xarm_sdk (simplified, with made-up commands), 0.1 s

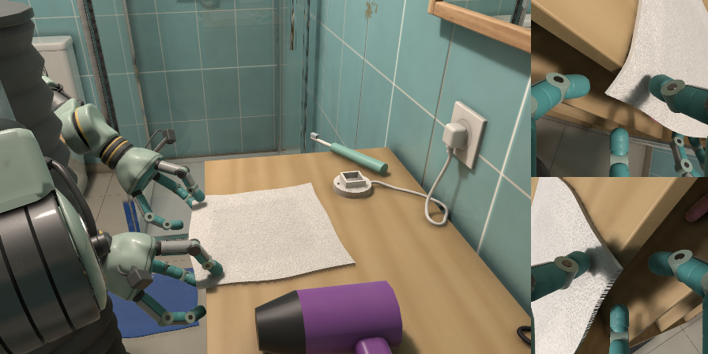R 194 -385 825, 63 -53 -57, -44 37 -82, 55, tips 0 -36 147, 31 18 146, -31 18 146. L 319 -229 833, 27 -77 -57, 18 -54 82, 56, tips 0 36 147, 31 -18 147, -32 -19 147. Camera -109 -752 1288, 67 53 -51, 61 -79 -2
right.set_servo_cartesian([193.7, -385.0, 825.4, -124.8, 0.0, -129.9])
right.set_gripper_position(330)
right.move_thumb(0.0, -36.0, 147.1)
right.move_index(30.7, 17.7, 146.3)
right.move_middle(-30.7, 17.8, 146.4)
left.set_servo_cartesian([319.5, -228.6, 833.3, 124.8, -0.3, 19.2])
left.set_gripper_position(337)
left.move_thumb(0.0, 35.7, 146.5)
left.move_index(31.2, -18.3, 146.6)
left.move_middle(-31.6, -18.6, 146.6)

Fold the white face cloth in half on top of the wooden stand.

right.set_servo_cartesian([189.2, -378.7, 820.9, -120.2, -0.1, -133.4])
right.move_thumb(0.0, -36.0, 146.5)
right.move_middle(-30.7, 17.7, 146.3)
left.set_servo_cartesian([326.7, -236.2, 830.3, 123.4, -0.1, 22.3])
left.set_gripper_position(340)
left.move_thumb(0.0, 36.0, 146.6)
left.move_index(31.4, -18.3, 146.6)
left.move_middle(-31.7, -18.4, 146.6)
